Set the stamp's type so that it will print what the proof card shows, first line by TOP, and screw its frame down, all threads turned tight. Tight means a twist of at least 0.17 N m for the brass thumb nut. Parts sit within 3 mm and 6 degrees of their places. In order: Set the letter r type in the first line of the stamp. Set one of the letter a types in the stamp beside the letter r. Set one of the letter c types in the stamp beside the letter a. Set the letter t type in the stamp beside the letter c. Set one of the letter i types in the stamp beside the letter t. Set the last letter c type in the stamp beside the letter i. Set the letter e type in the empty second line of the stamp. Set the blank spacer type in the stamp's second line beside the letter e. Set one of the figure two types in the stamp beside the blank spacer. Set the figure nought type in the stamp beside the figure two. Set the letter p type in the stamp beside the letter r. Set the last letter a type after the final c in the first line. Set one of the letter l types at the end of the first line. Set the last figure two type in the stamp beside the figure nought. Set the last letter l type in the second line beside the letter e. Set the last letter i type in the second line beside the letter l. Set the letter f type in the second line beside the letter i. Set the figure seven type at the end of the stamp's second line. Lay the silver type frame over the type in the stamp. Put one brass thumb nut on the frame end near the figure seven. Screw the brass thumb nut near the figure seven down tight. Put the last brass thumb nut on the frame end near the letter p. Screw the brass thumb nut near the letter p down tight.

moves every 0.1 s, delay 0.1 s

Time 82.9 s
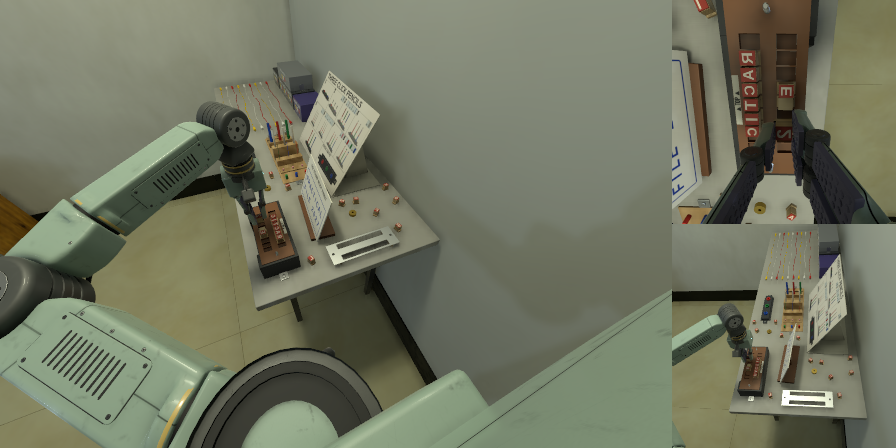C549 R448614361500600503408501462015e409568279

R499512500505501499500
R499514499
R499512499
R501508499
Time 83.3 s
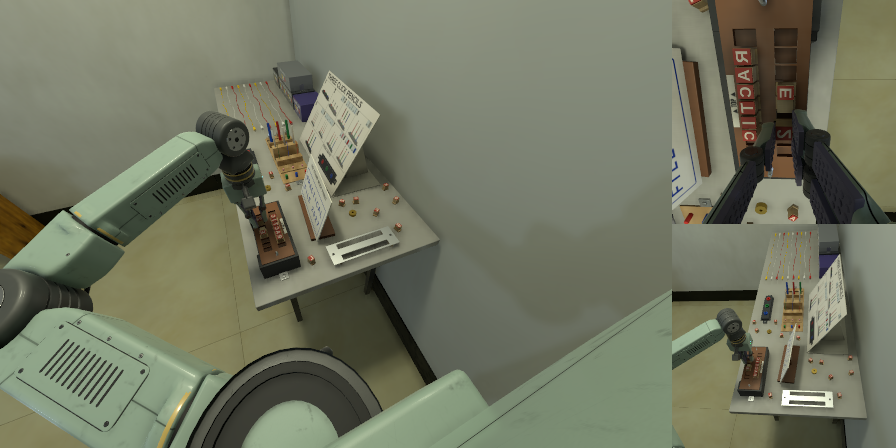C549 R448618361501600508407504463015e407571276

R500505499
R499502499
R498502498
R499502497
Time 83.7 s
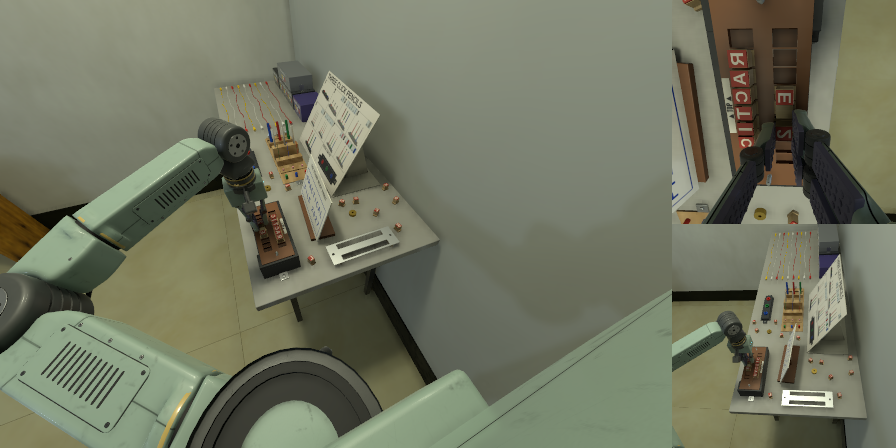C549 R448620360501600508407504463015e407573276

R500503497
R500503498498499500500
R500503501496499501500
R500503502495500501500
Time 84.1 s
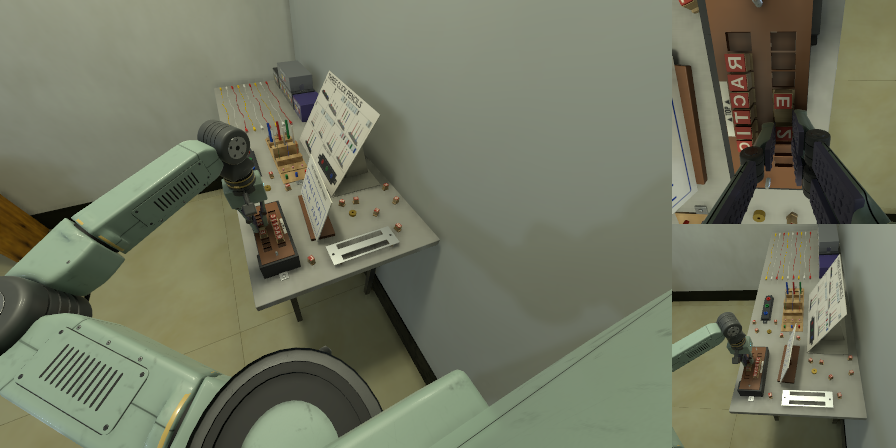C549 R448621359501600507407504462015e407573275

R501503502495500501500
R500501502497500501500
R500501501
hold
